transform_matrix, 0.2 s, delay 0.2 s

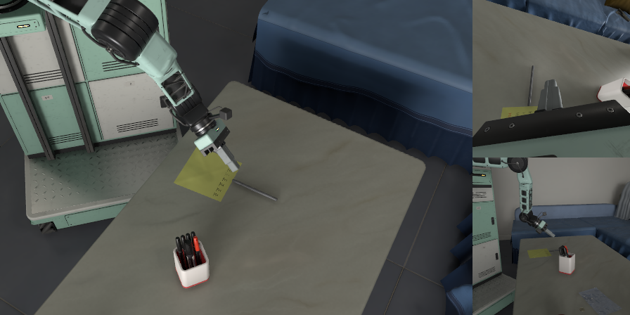R 564 355 579, 64 45 -62, 76 -50 41, 0. Camera 1350 117 1693, -58 18 -79, 26 97 3
matrix: 0.128 0.758 0.640 0.564 0.738 -0.504 0.449 0.355 0.663 0.415 -0.623 0.579; gripper: 0.000

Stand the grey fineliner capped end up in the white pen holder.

matrix: 0.200 0.761 0.617 0.552 0.637 -0.580 0.508 0.361 0.745 0.292 -0.601 0.556; gripper: 0.040
